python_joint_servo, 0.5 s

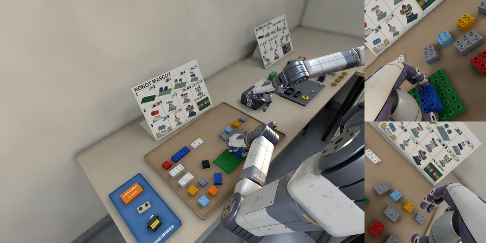R joints 35 63 -63 127 26 -62 59, 448 -222 184, 0 0 -100, 98 17 0, 47, tips 15 16 124, 24 78 125, 6 78 125, -10 40 66, -21 39 60. L joints 20 8 -70 91 -14 -79 74, 417 -56 32, 1 0 -100, -100 -2 -1, 41, tips 15 -18 124, 23 -74 125, 6 -74 125, -10 -43 56, -22 -42 51. Torso joints 805. Base. Camera 114 480 784, 58 -45 -68, -66 -74 -8
right.servo_j([0.603, 1.098, -1.103, 2.211, 0.457, -1.089, 1.024])
right.gripper.move(0.047)
right.move_thumb(0.015, 0.016, 0.124)
right.move_index(0.024, 0.078, 0.125)
right.move_middle(0.006, 0.078, 0.125)
right.move_ring(-0.010, 0.040, 0.066)
right.move_little(-0.021, 0.039, 0.060)
left.servo_j([0.351, 0.138, -1.230, 1.596, -0.248, -1.386, 1.290])
left.gripper.move(0.041)
left.move_thumb(0.015, -0.018, 0.124)
left.move_index(0.023, -0.074, 0.125)
left.move_middle(0.006, -0.074, 0.125)
left.move_ring(-0.010, -0.043, 0.056)
left.move_little(-0.022, -0.042, 0.051)
torso.move(0.805)
base.move(0.000, 0.000, 0.000)

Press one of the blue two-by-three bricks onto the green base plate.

right.servo_j([0.607, 1.096, -1.103, 2.204, 0.465, -1.086, 1.018])
right.gripper.move(0.048)
right.move_thumb(0.015, 0.015, 0.124)
right.move_middle(0.006, 0.079, 0.125)
right.move_ring(-0.010, 0.041, 0.066)
left.servo_j([0.347, 0.130, -1.232, 1.551, -0.249, -1.354, 1.298])
left.gripper.move(0.026)
left.move_thumb(0.019, -0.056, 0.111)
left.move_index(0.021, -0.054, 0.120)
left.move_middle(0.005, -0.055, 0.119)
left.move_ring(-0.011, -0.043, 0.056)
left.move_little(-0.021, -0.041, 0.052)
torso.move(0.804)
